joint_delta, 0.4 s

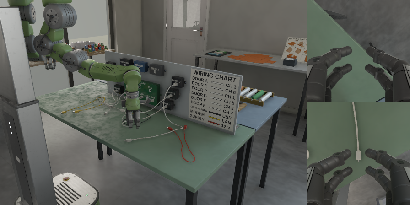R joints 70 -36 90 34 34 -107 89, 204 -534 94, 0 1 -100, -57 -82 0, 23, tips 18 -20 146, 18 19 147, -18 20 147, -18 -20 147. L joints 49 -13 62 65 61 -149 -124, 348 503 186, 0 0 -100, 72 69 0, 24, tips 19 20 147, 18 -20 147, -18 -20 147, -18 21 147. Torso joints 814. Base. Camera -581 -1344 665, 70 60 -37, 65 -76 0

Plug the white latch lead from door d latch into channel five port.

R497508479499489523488501t500500500i500501500m500500500r500499500 L500500500500500500500501t500501500i500500500m500500501r500500500 B500500500
